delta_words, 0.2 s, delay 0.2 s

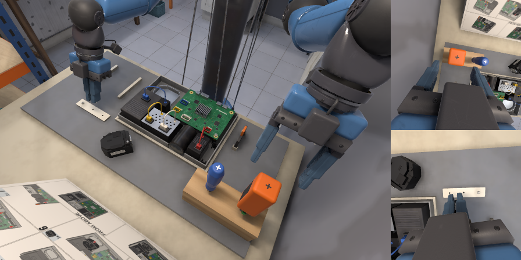R -264 480 431, -14 94 -31, -92 -1 39, 7. L 167 298 143, -21 91 -35, -86 0 52, 72. Camera 564, 7 82 56, 100 -9 0

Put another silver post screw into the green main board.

R right 73 up 66 near 3 ccw 2 close 7 L right 1
